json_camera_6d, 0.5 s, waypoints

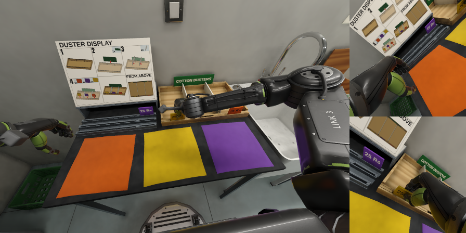R 14 -7 620, -10 56 82, -14 -83 55, 4, tips 15 42 123, 21 60 126, 4 60 125, -12 65 122, -27 66 109. L -390 90 419, 0 68 73, -6 73 -68, 50, tips 15 -14 125, 21 -79 125, 4 -79 125, -12 -80 122, -27 -82 109. Base. Head -8 47. Camera 510, 0 -68 -73
{"right": {"position": [0.014, -0.007, 0.620], "rotation": [-0.985, 0.056, -0.162, -0.137, -0.825, 0.548], "gripper": 0.004, "thumb": [0.015, 0.042, 0.123], "index": [0.021, 0.060, 0.126], "middle": [0.004, 0.060, 0.125], "ring": [-0.012, 0.065, 0.122], "little": [-0.027, 0.066, 0.109]}, "left": {"position": [-0.390, 0.090, 0.419], "rotation": [0.998, 0.041, -0.039, -0.056, 0.733, -0.678], "gripper": 0.050, "thumb": [0.015, -0.014, 0.125], "index": [0.021, -0.079, 0.125], "middle": [0.004, -0.079, 0.125], "ring": [-0.012, -0.080, 0.122], "little": [-0.027, -0.082, 0.109]}, "base": [0.000, 0.000, 0.000], "head": [-0.140, 0.819]}

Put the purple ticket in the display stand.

{"right": {"position": [0.008, -0.031, 0.595], "rotation": [-0.985, 0.056, -0.160, -0.136, -0.824, 0.550], "gripper": 0.019, "thumb": [0.015, 0.031, 0.124], "index": [0.021, 0.064, 0.126], "middle": [0.004, 0.063, 0.125], "ring": [-0.013, 0.065, 0.122], "little": [-0.027, 0.067, 0.109]}, "left": {"position": [-0.390, 0.090, 0.419], "rotation": [0.998, 0.041, -0.038, -0.056, 0.733, -0.678], "gripper": 0.050, "thumb": [0.015, -0.014, 0.125], "index": [0.021, -0.079, 0.125], "middle": [0.004, -0.079, 0.125], "ring": [-0.012, -0.080, 0.122], "little": [-0.027, -0.081, 0.109]}, "base": [0.000, 0.000, 0.000], "head": [-0.140, 0.819]}
